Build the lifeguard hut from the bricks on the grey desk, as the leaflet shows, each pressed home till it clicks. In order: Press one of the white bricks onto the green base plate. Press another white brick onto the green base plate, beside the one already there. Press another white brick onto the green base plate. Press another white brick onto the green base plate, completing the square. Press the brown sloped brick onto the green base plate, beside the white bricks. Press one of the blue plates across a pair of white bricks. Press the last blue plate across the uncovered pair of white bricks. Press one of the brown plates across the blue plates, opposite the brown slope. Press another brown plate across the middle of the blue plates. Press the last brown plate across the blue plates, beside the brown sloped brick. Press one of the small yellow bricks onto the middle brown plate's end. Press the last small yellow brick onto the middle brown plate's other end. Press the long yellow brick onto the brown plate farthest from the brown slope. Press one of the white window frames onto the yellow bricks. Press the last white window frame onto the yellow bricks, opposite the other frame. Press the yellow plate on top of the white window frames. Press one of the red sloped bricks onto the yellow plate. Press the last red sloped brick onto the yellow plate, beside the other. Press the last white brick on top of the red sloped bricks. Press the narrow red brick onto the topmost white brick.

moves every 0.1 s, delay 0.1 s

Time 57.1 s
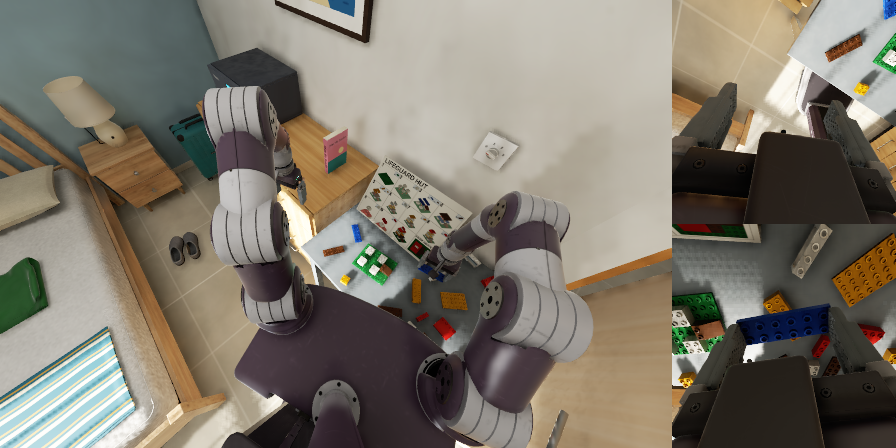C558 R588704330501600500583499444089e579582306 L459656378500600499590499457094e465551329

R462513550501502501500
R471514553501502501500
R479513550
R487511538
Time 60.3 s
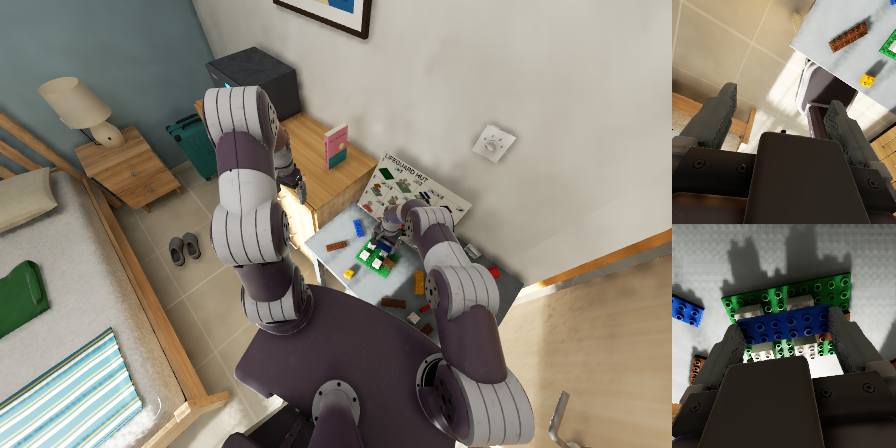C558 R550720364500600500579499439089e552610319 L459656378500600499590499457094e465551328

R498505499
hold
hold
hold
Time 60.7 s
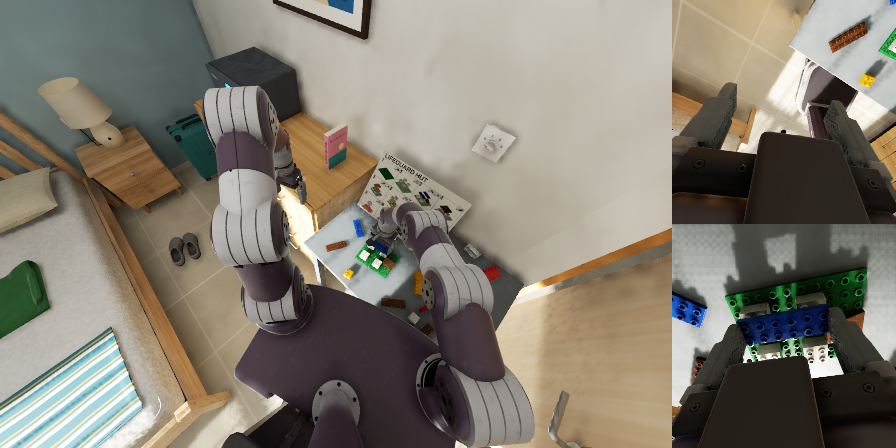C558 R548722365500600500578500438089e551613319 L459656378500600499590499457094e465551328

R501501499
R501503499
R500503499501500500500
R500501499
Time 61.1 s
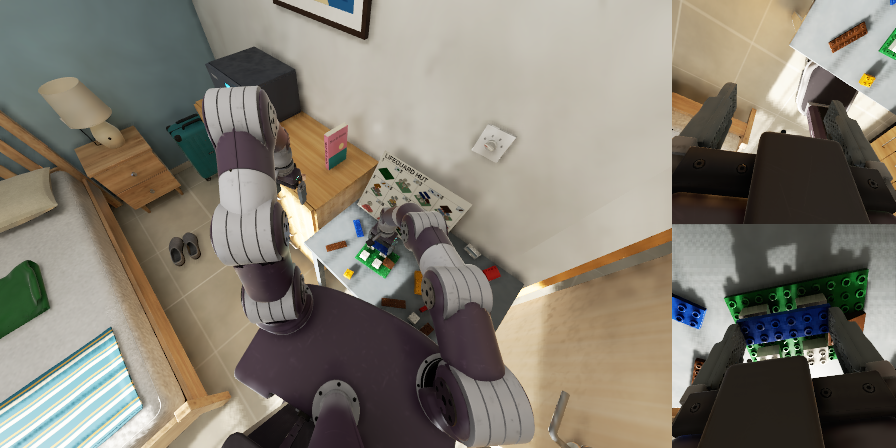C558 R548723365500600500578500438089e551614319 L459656378500600499590499457094e465551328

R500500499
hold
R501501499
R501501499
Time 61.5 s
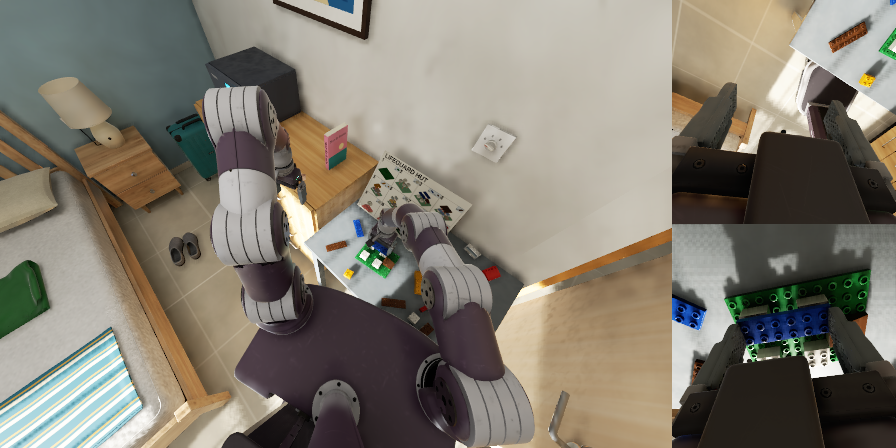C558 R548724365500600501578501438089e551615319 L459656378500600499590499457094e465551328

R500501499
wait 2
R500504499
R500506499
R500509498
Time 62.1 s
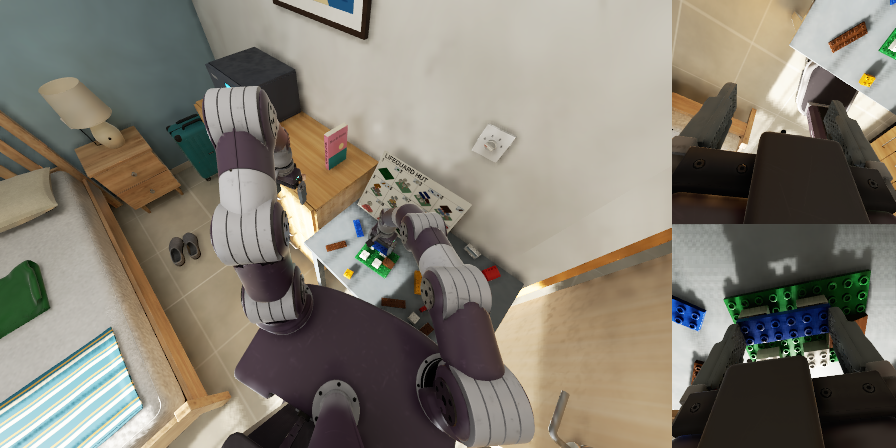C558 R548724365500600501578500438089e551615319 L459656378500600499590499457094e465551329

R500511498
R500512498
R500511498
hold
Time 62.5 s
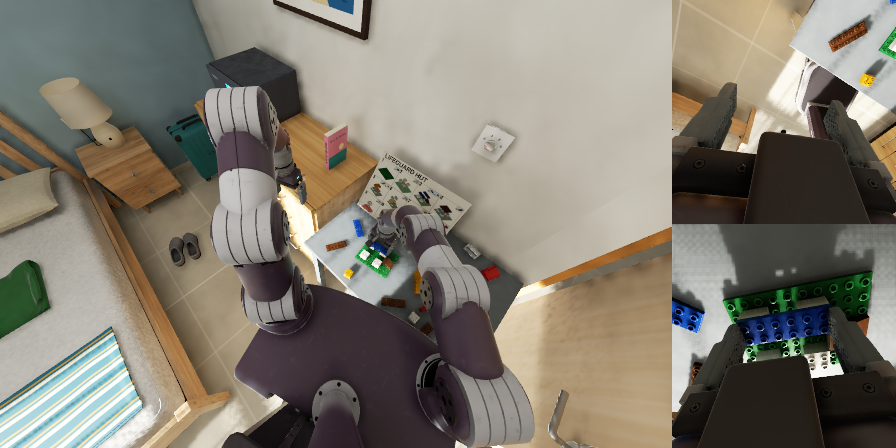C558 R548725366500600501579500438089e551617320 L459656379500600499590499457094e465551330

hold
R500505498
R500500498500500500510
R500499498
hold
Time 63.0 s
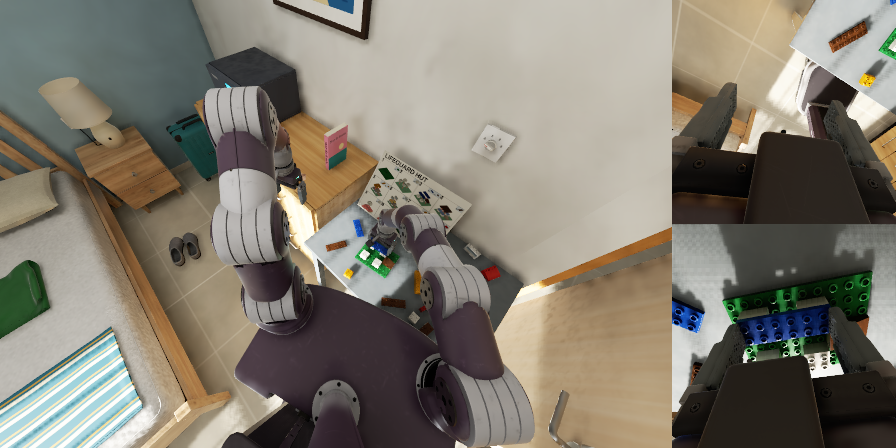C558 R548725365500600501579501438094e551616319 L459656378500600499590499457094e465551329

hold
hold
hold
hold
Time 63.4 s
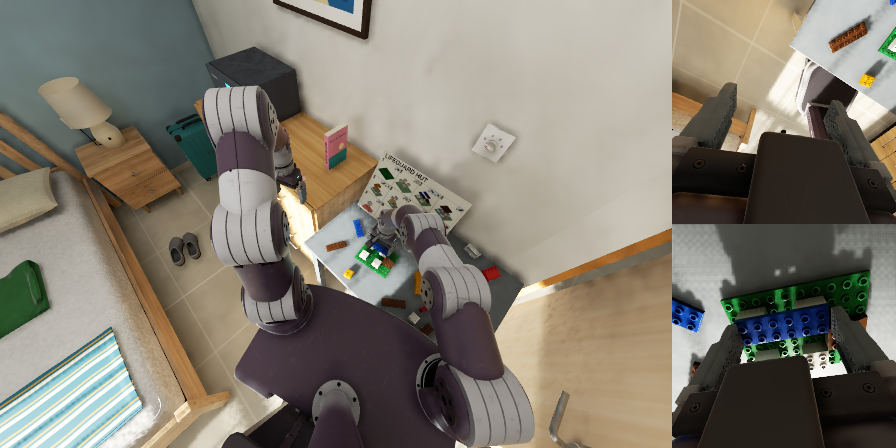C558 R548725365500600501579501438094e551616319 L459656378500600499590499457094e465551328

R502490496 L508507501501499500462
R504481490499501500500 L517515503501497500500
R508476474499503500500 L529527505501495500500
R513477456500505500500 L539536508501492500500
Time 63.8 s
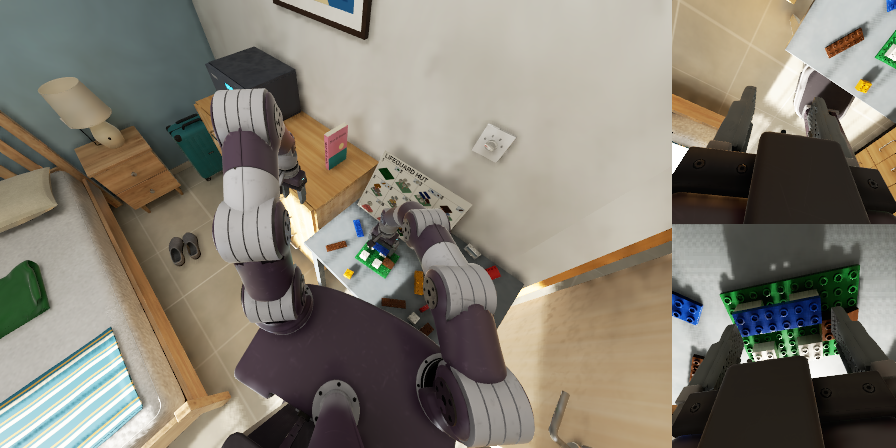C558 R549720362500600500578500437094e551611318 L464661379500600500591500459056e467552330

R517481444500506500500 L545542509501490500500
R519487439499507500500 L546543509501488500500
R519491437499508500500 L546543509501487499500
R518493437499508500500 L546543510501486499500
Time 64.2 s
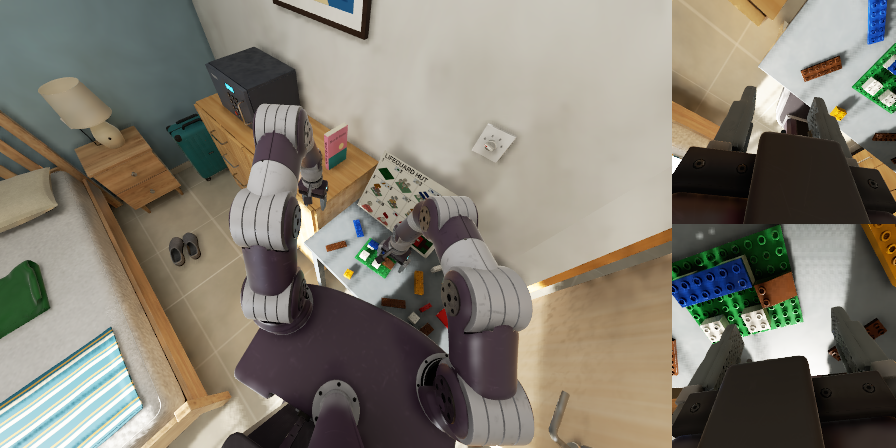C558 R556714339500600501572501431094e555594314 L482679384499600499597501474056e476564340

R518496438499508500500 L545543510501485499500
R518498440499507500500e517492479 L545543510501485499500e517524511
R516501446499506500500 L545542510501486499500
R513504453499504500500e513503471 L546543510501487499500e518527509
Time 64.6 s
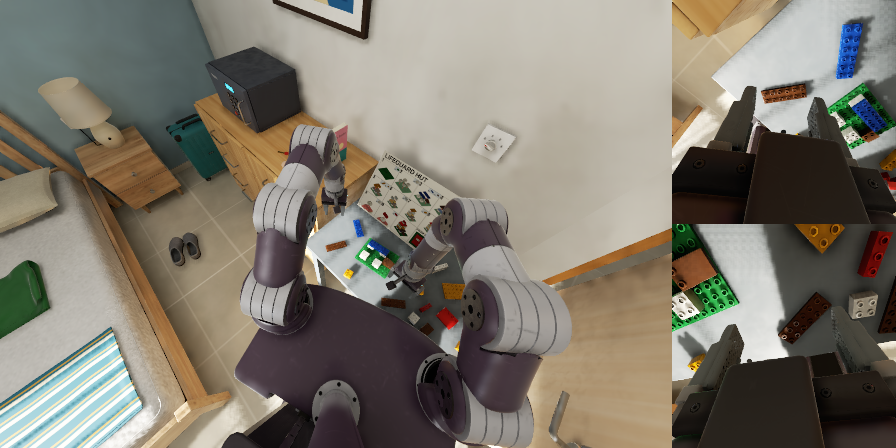C558 R563713315500600501564501423094e561587307 L500697388500600499600500495056e488580349

R508506468 L546543510501487499500
R504507482499501500500 L544543510501488500500
R502504492 L540539509501491500500
R501502498500501500500 L533532507501494499500
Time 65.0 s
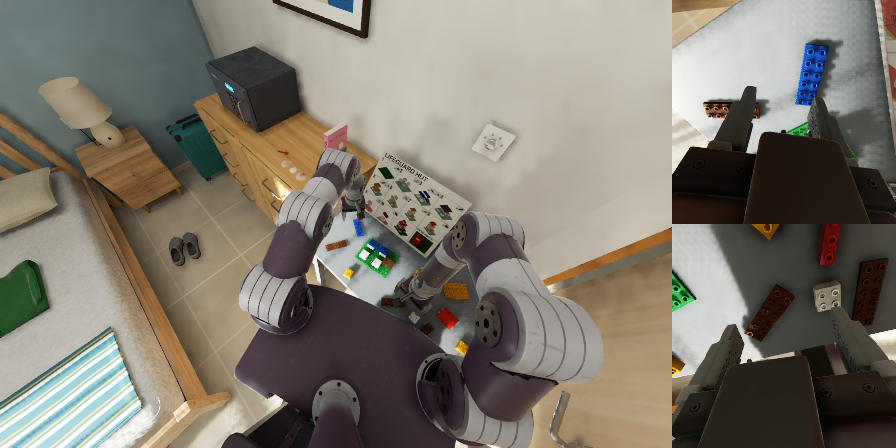C558 R566715304500600500562500421094e565588299 L518714393499600499599502512056e500599354

L524522505501496498500
R499499499 L515513503e504528492
L507505501501499499500
hold
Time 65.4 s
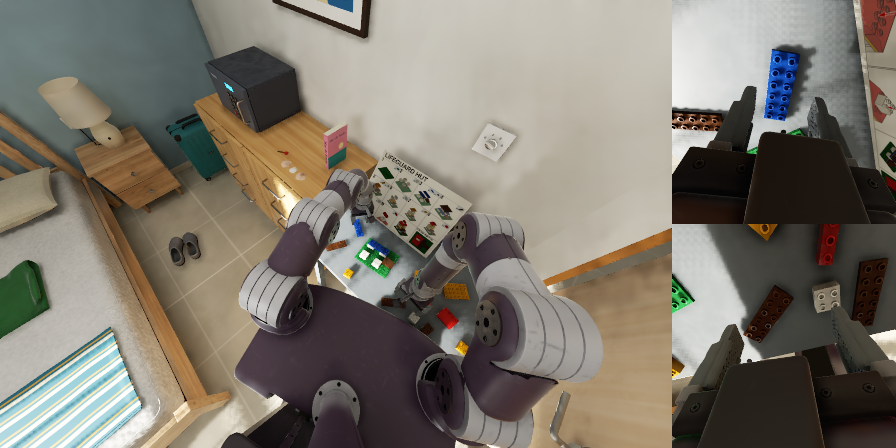C558 R566715303500600500561500421094e565588299 L527723394500600499599501517056e505615352

hold
hold
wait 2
L499498499
hold
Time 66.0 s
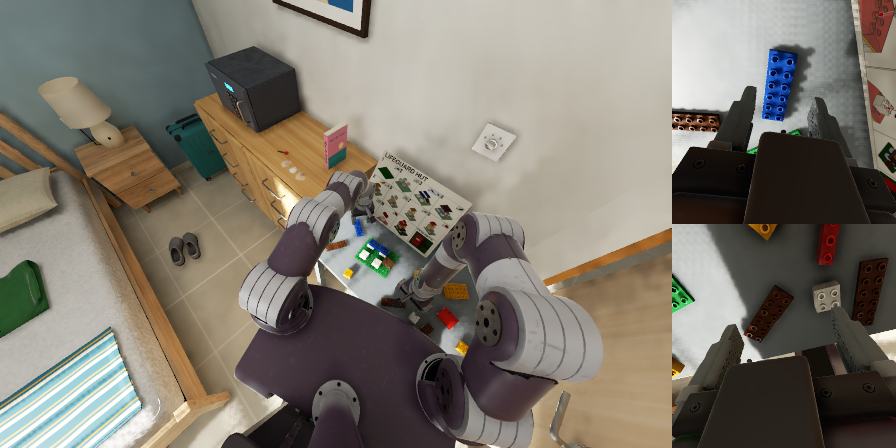C558 R566715303500600500561500421094e565588299 L527723395500600500598500518056e505616351

hold
hold
L497512494501499500492
L495524490
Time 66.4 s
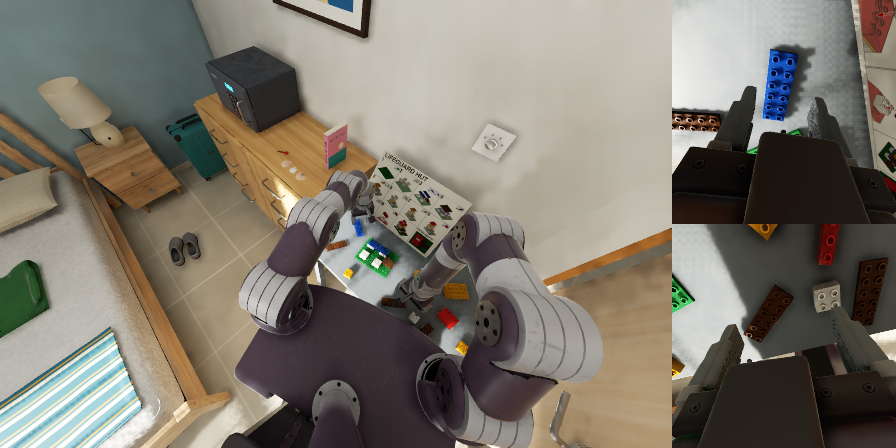C558 R566715304500600500561500421094e565588299 L527723395500600500598500518056e505615351

L496525492500499500500
L498516497
L499509499
L500505499
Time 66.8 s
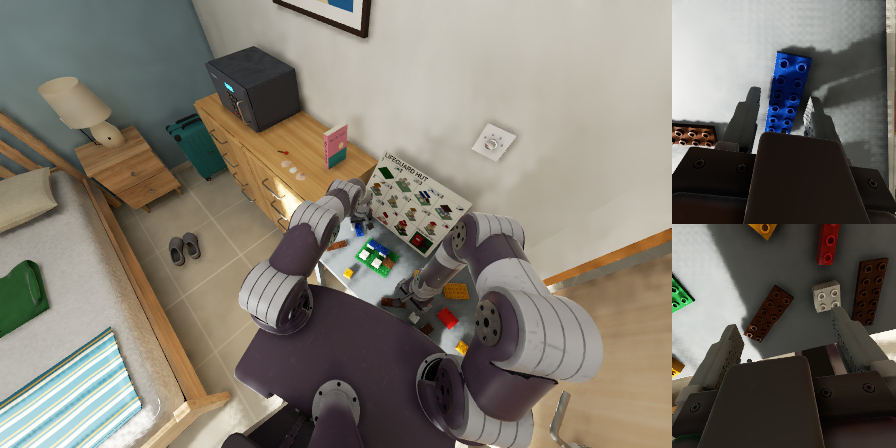C558 R566715303500600500561500421094e565588299 L525732392500600500598500519048e504623350

L500502499
hold
hold
L500499499500500500472
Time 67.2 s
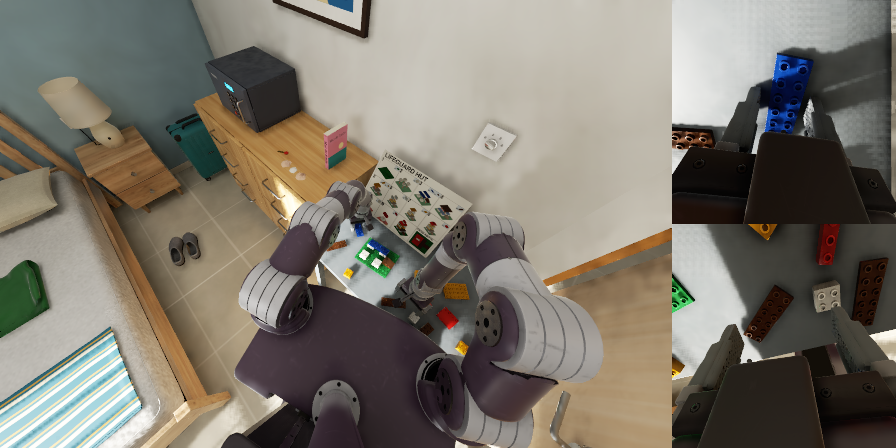C558 R566715304500600500561500421094e565588299 L525733392500600500598500519048e504624350

hold
L500500499
hold
hold
hold
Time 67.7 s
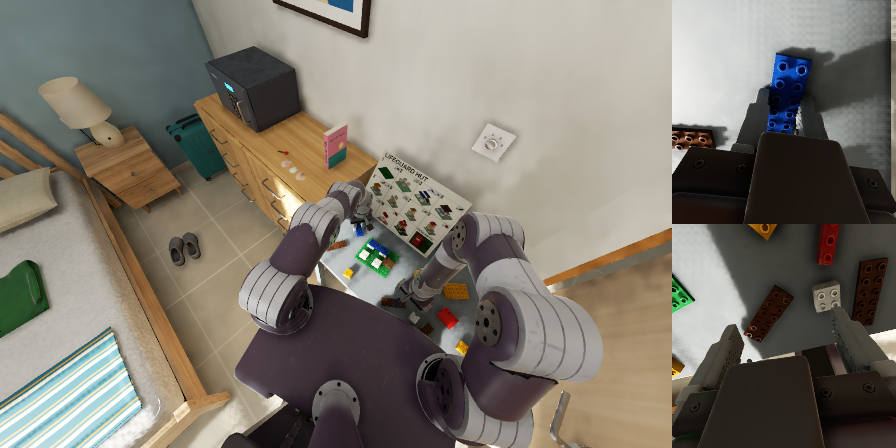C558 R566715304500600500561500421094e565588299 L526733392500600500598500519031e504625350

L500491498500497500500
L500481496500493500500
L503471490501483500500
L506468481500473500500
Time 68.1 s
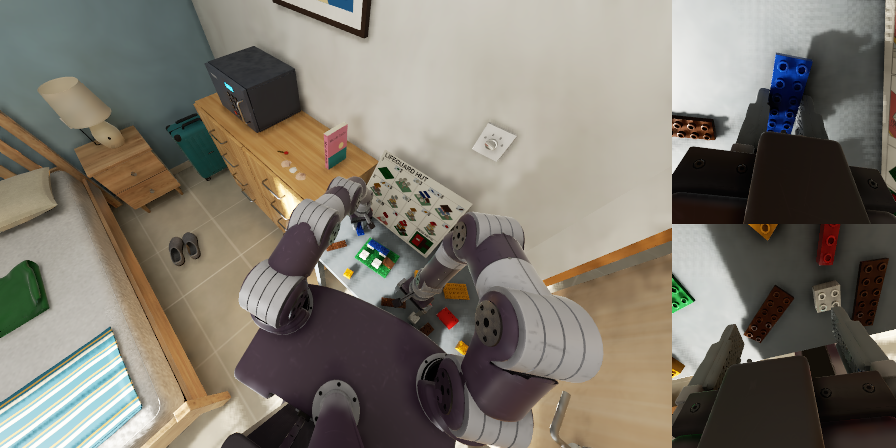C558 R566715303500600500561500421094e565588299 L526729391500600500596500526031e505620350

L509471472499467500500
L511478465499465500500
L513485457499469500500
L515490450499476499500
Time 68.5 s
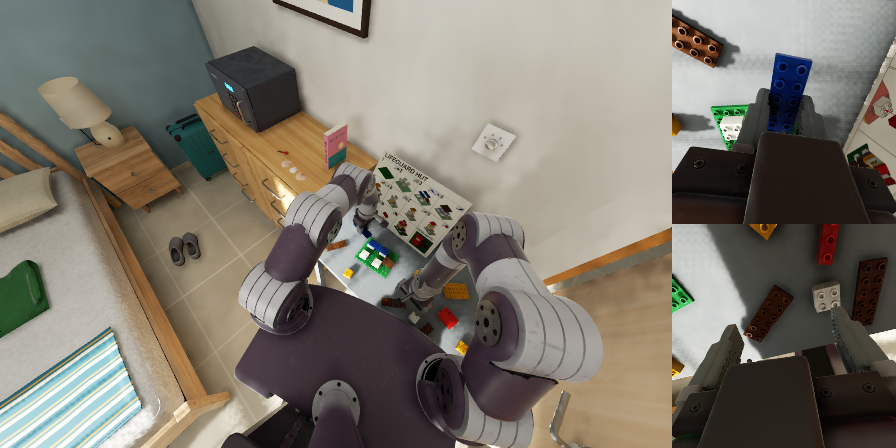C558 R566715304500600500561500421094e565588299 L530718379500600501574500567031e509604347

L516495448499487499500
L515499449499495500500
L513504457
L510508467
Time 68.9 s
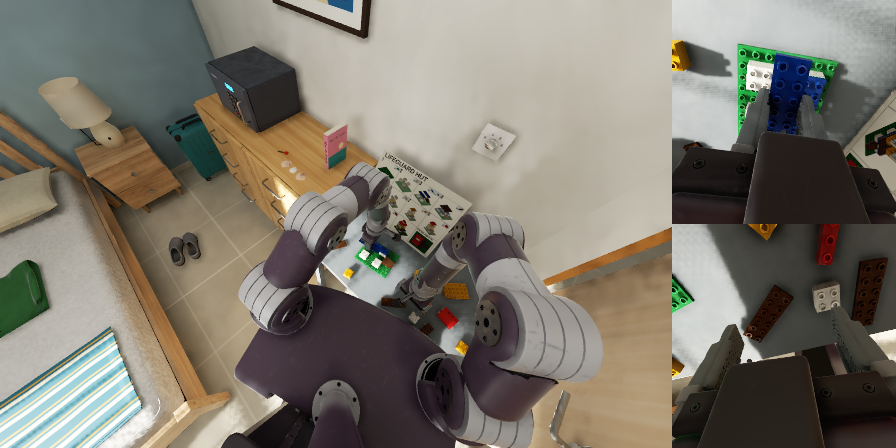C558 R566715304500600500561500421094e565588299 L536717359500600501562500578031e516596338

L506510481
L502509491
L500505497
hold
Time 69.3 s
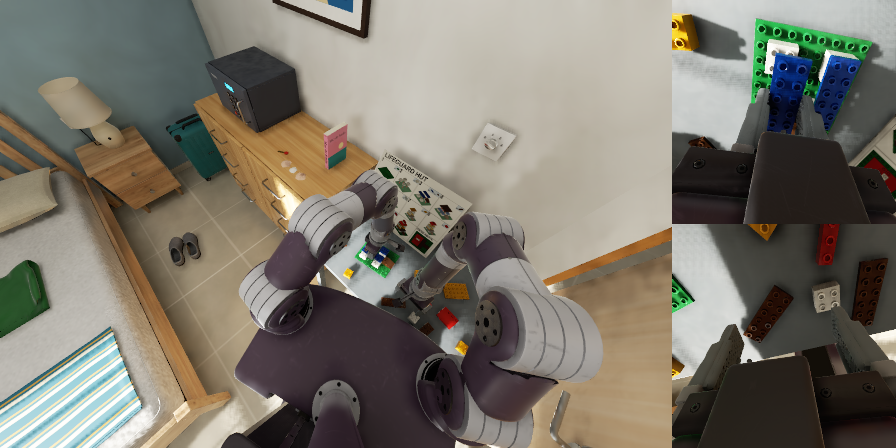C558 R566715304500600500561500421094e565588299 L538721352499600500562501578031e520598333

hold
L497504496500499500500
L495508494500498500500
L495510495
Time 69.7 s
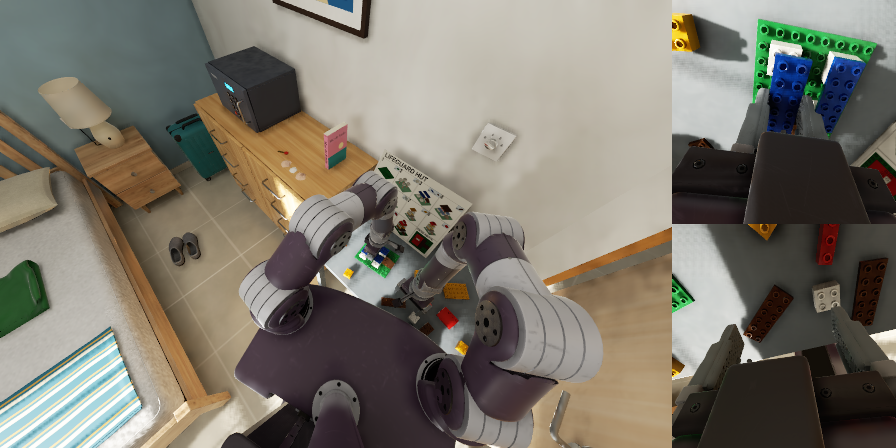C558 R566715304500600500561500421094e565588299 L537722351499600500561501579031e520599333

L498509498
L499506499
hold
L500500499
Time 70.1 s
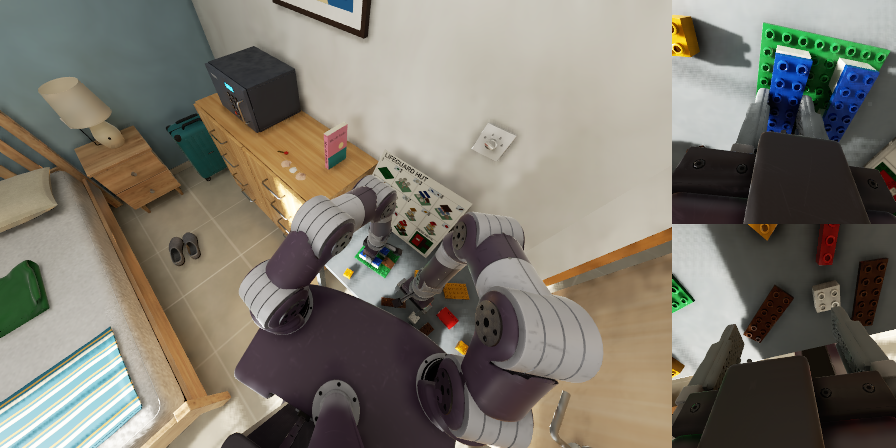C558 R566715304500600500561500421094e565588299 L537726351500600500561500579031e520602334

L500501499
hold
L499502499
hold
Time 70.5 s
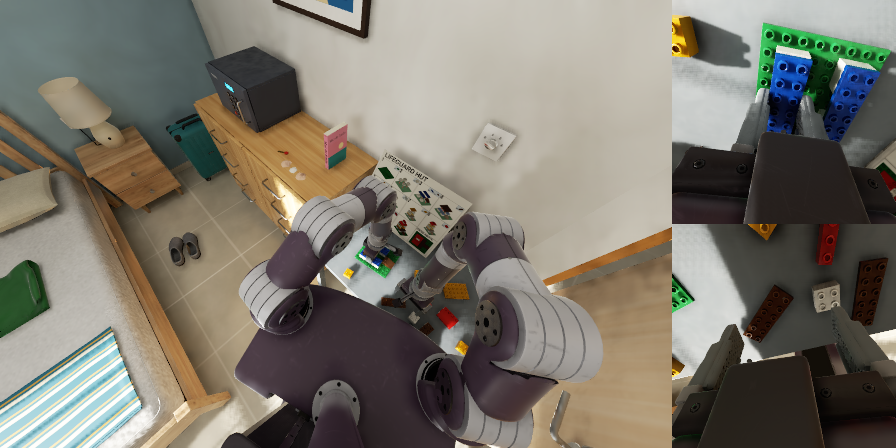C558 R566715304500600500561500421094e565588300 L537726351499600500561500579031e520603334

hold
L499504499
L499508499
L499510499
L499511499
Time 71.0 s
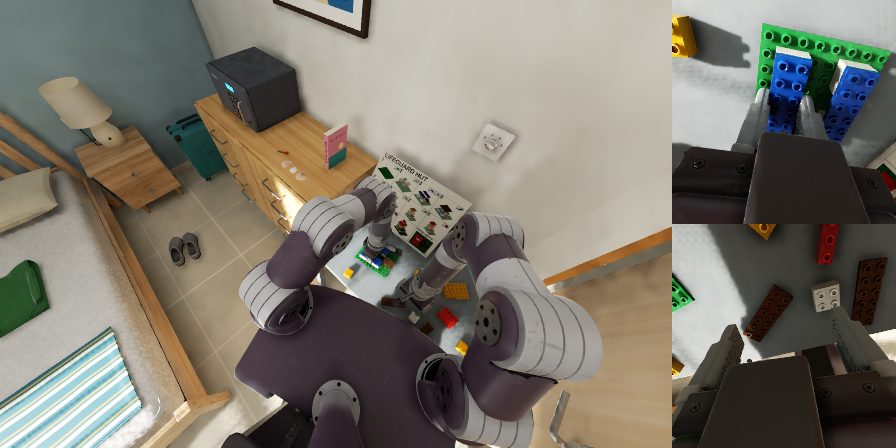C558 R566715304500600500561500421094e565588300 L537727351500600500561500580031e521604334

L499510499
hold
hold
L499505499
L499501499499500500511
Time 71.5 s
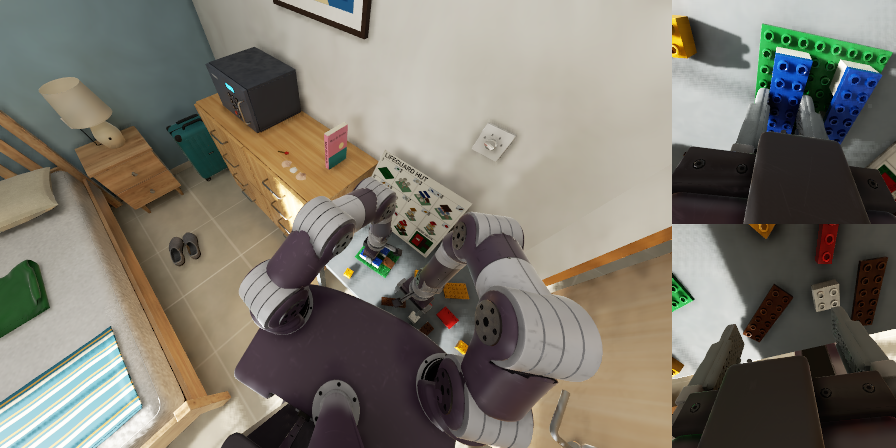C558 R566715304500600500561500421094e566588301 L537727352500600500561500580031e521604335

R500499500 L499500499
L499499499500500500500
hold
hold
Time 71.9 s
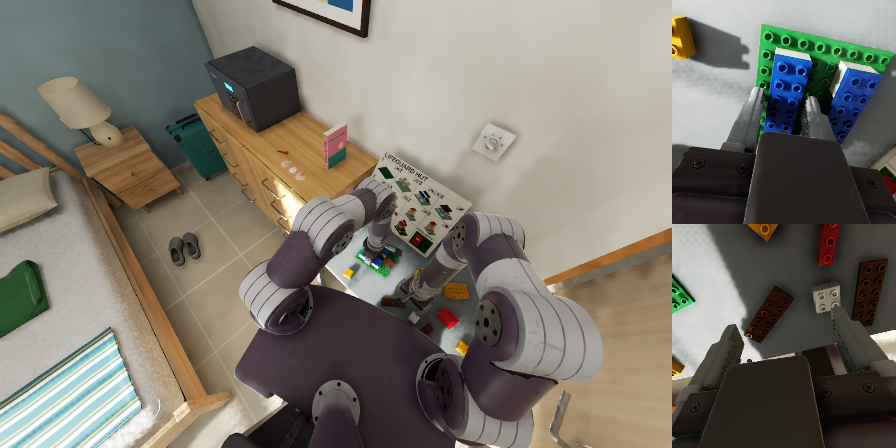C558 R566715303500600500561500421094e565588299 L537727351499600499561501580042e520604333

hold
hold
L499491500500501500500
L496482501501503500500
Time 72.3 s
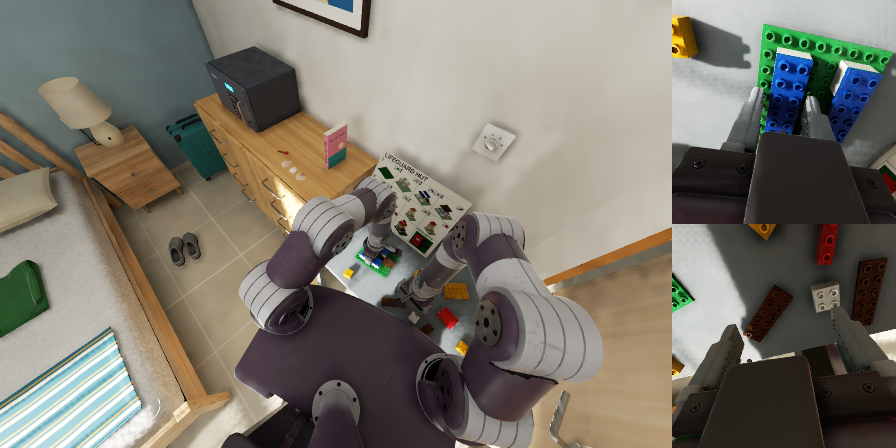C558 R566715304500600500561500421094e565588299 L537727351499600500561501580042e520604334

L484480507501507499500
L471485513500512500540
L460494519500519500540
L454503521500524501532
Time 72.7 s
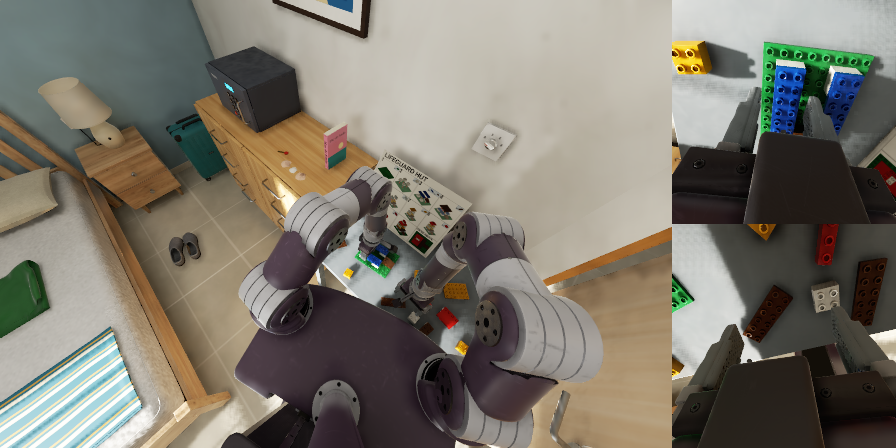C558 R566715304500600500561500421094e565588300 L531720354500600501568500573062e516596336

L451508522500525501500
L453510521500525501500
L458511519501521501500
L463510516501516501500
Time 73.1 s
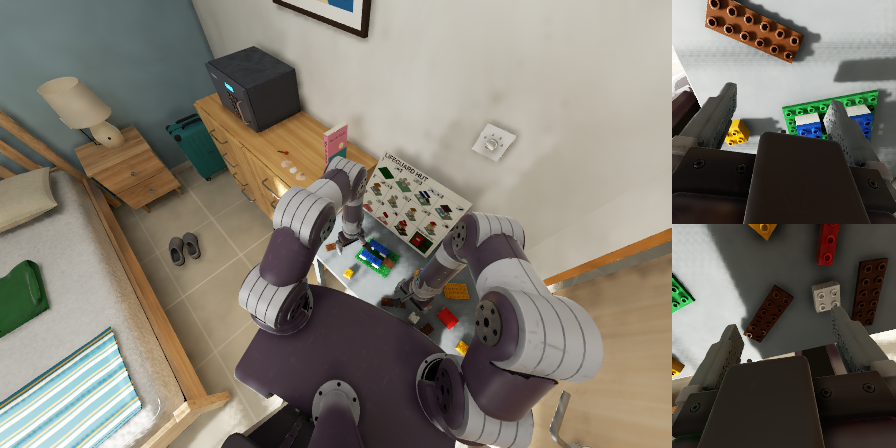C558 R566715303500600500561500421094e565588299 L512723362500600500589500545094e503598345

L473507512501509501500
L483504508500505501500
L492502504
hold
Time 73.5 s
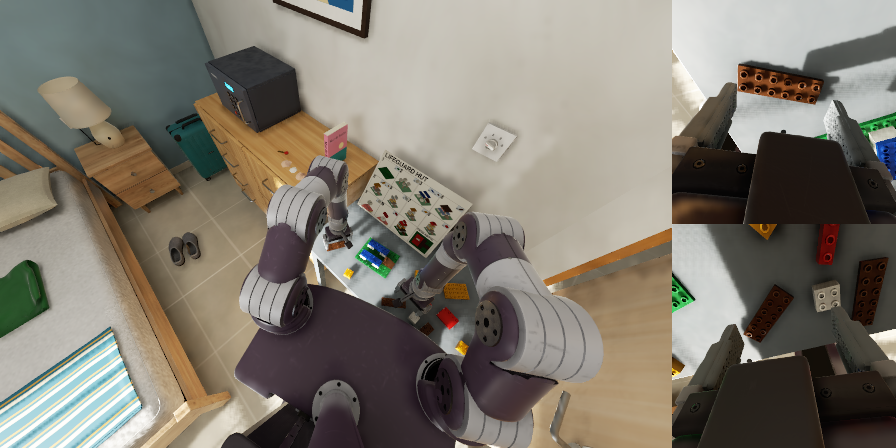C558 R566715303500600500561500421094e566588299 L500726368500600500595500530094e494601349

hold
hold
L499505499
L497511499
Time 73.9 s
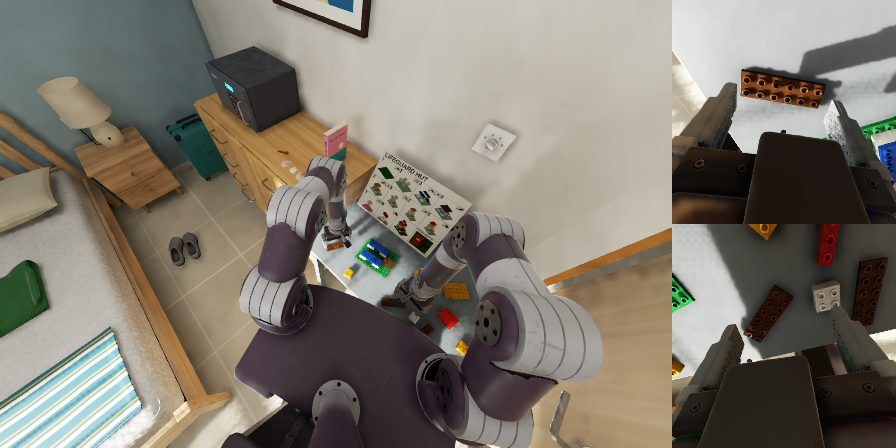C558 R566715304500600500561500421094e565588299 L500726368500600500596500529094e493601350

L498512499
L499510500
L500506500
hold
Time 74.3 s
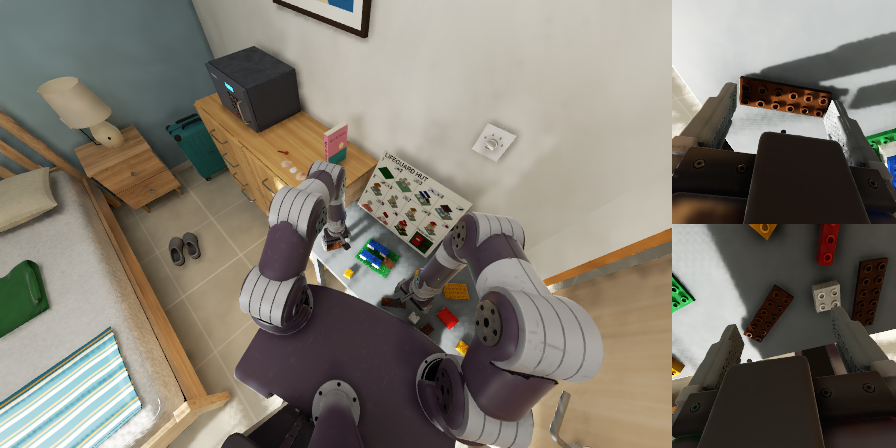C558 R566715303500600500561500421094e565588299 L499731368500600500596501529094e493606350

hold
L500499499501500500484
hold
L500500499
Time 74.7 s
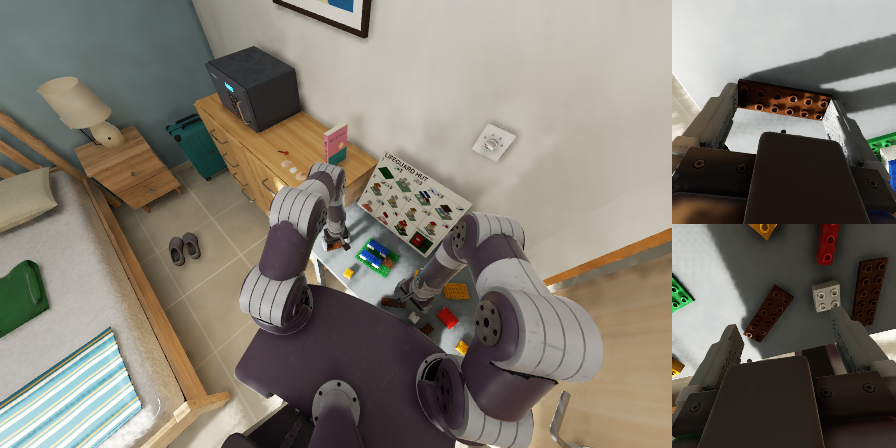C558 R566715304500600500561500421094e565588299 L499732368500600500596500530089e493607350

hold
hold
hold
L503492498500497500500
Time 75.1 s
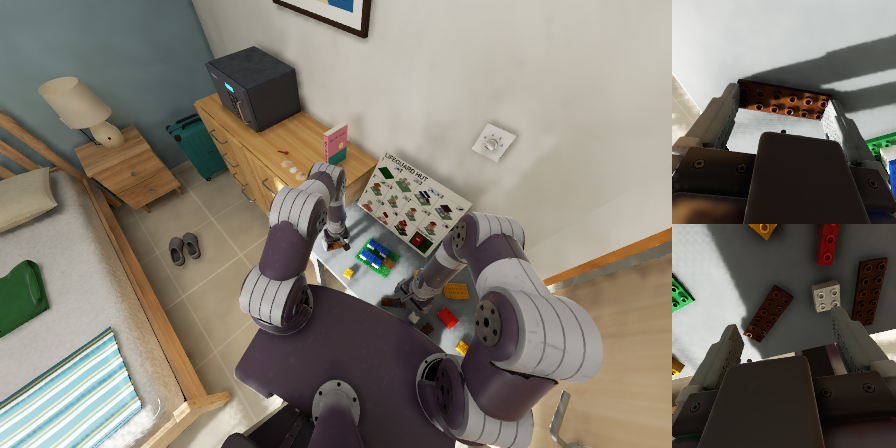C558 R566715304500600500561500421094e565588299 L499732368499600500596500529089e493607350

L507485497500493499500
L519481496500482499500
L530481493499470500500
L538482493499464500500
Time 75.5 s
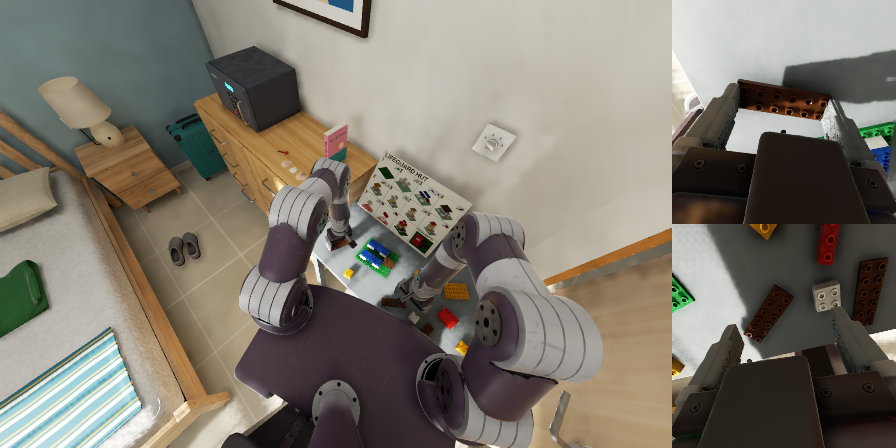C558 R566715303500600500561500421094e566588299 L504726367500600501588500547089e496602349

L542484491500465499500
L548486491500476499500
L550489490500488499500
L546494491
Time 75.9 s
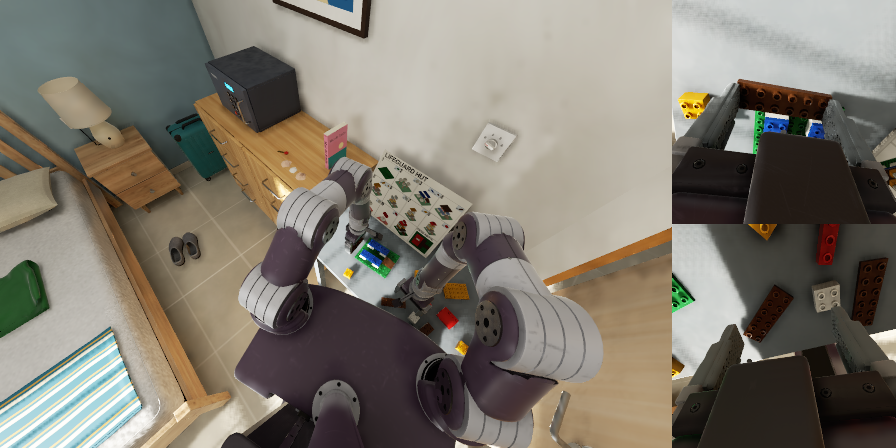C558 R566715304500600500561500421094e565588299 L522720364499600500562500579089e507597343

L537499492
L522504495
L509507497
L502505499
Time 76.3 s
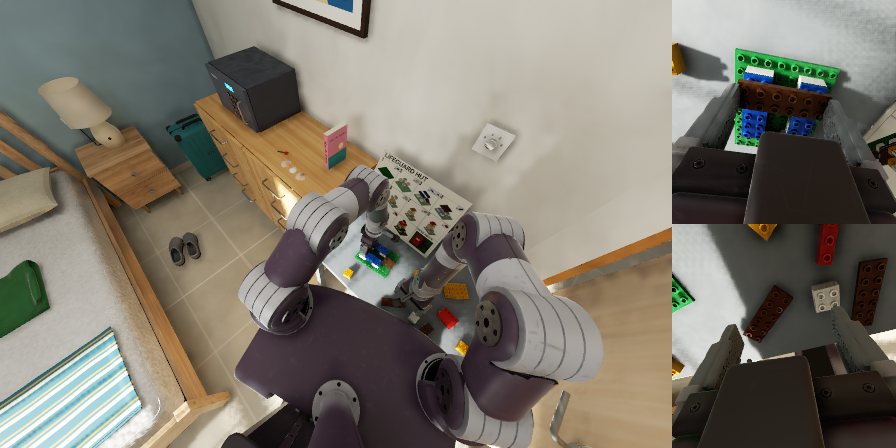C558 R566715304500600500561500421094e565588299 L535720362499600500560500580089e516599339

hold
hold
L500501500500500501500
L500502500501500502500
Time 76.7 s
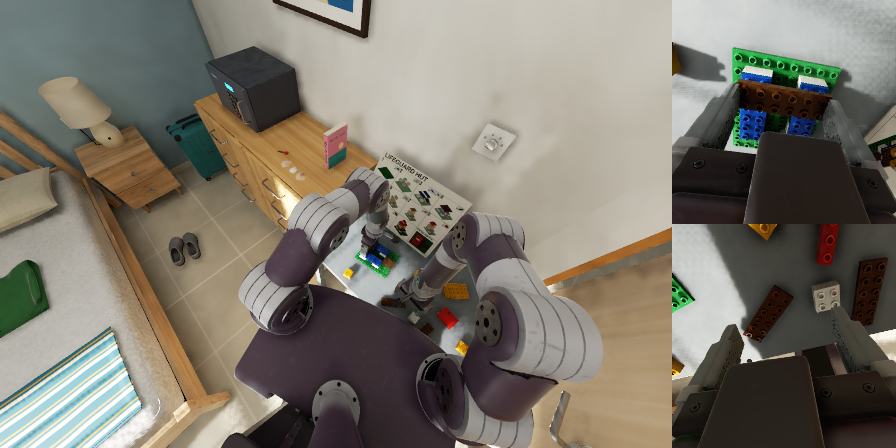C558 R566715304500600500561500421094e565588299 L535721362500600500561500580089e517601338

L499502500
L499501499
hold
L499500499
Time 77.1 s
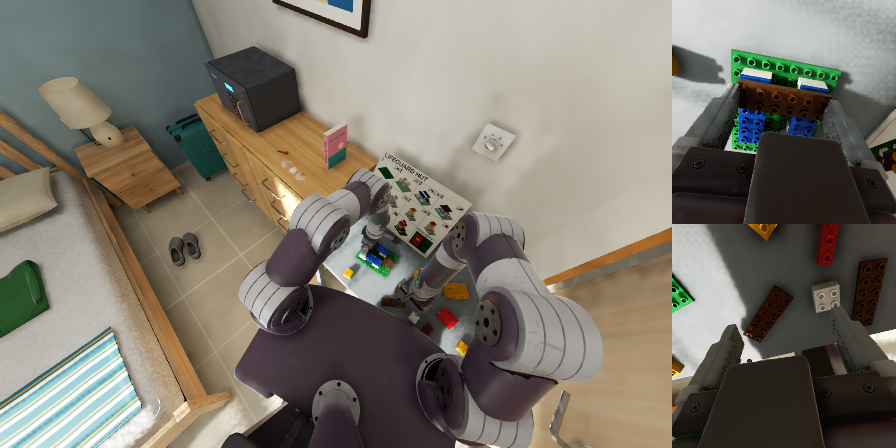C558 R566715304500600500561500421094e565588299 L535723362498600501561500580089e517602338

L499501499
L500502499
hold
L500501499500500500500
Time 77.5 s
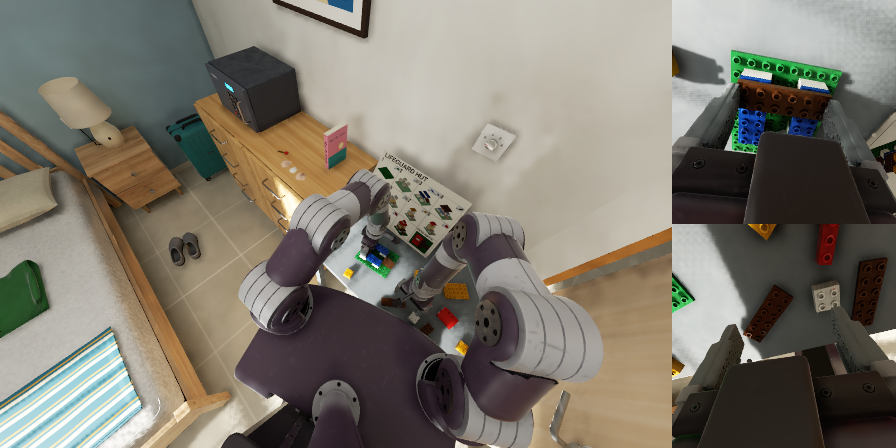C558 R566715304500600500561500421094e565588299 L535723362498600501561500580089e517602338

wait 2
L500504499
L500508499
L500510499
L499511499
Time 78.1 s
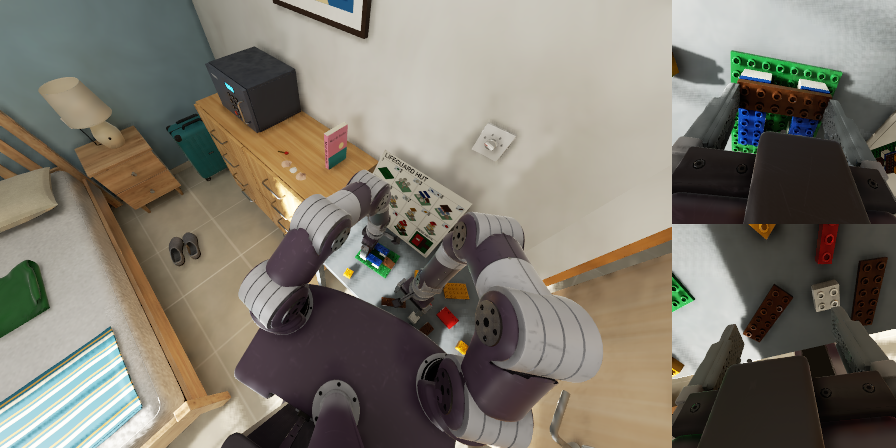C558 R566715304500600500561500421094e566588300 L536724363498600501561500580089e518603339

L499510499
hold
hold
L499505499
L499501499500500500510
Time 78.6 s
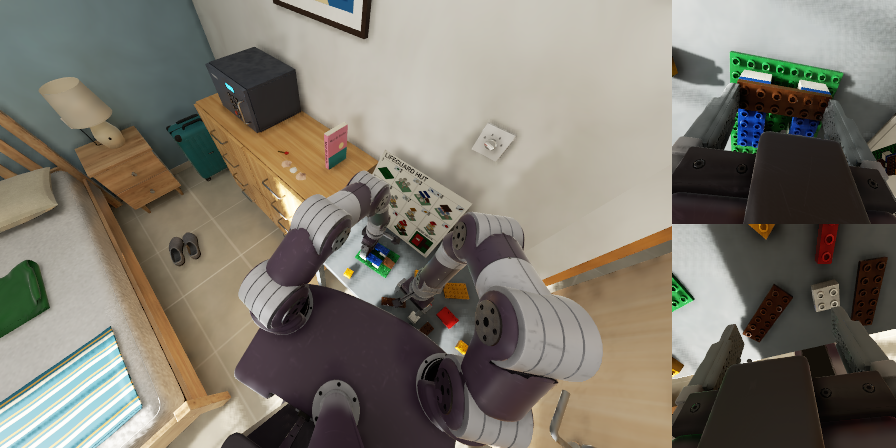C558 R566715304500600500561500421094e566588300 L536724363498600501561501580089e518604340

L500500499
hold
hold
hold
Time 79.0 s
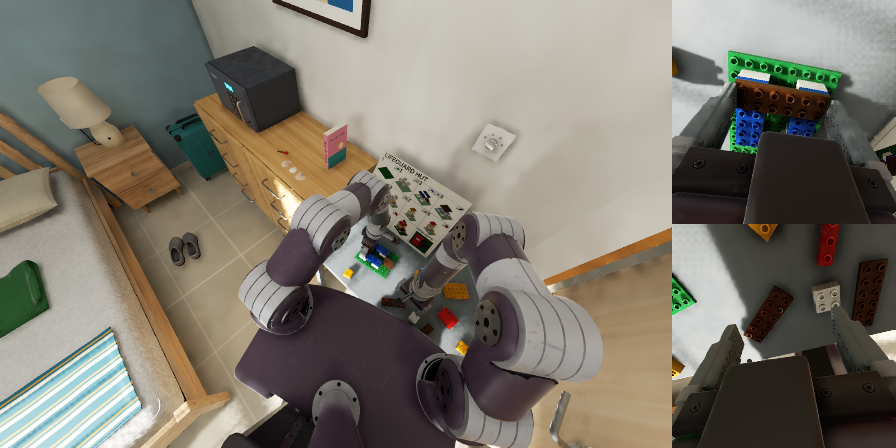C558 R566715304500600500561500421094e565588299 L535724362497600500561501579094e517603338

hold
hold
R510500498500502500500 L501491496500502498500
R522500496500505500500e523501502 L503484489500505497500e499491498
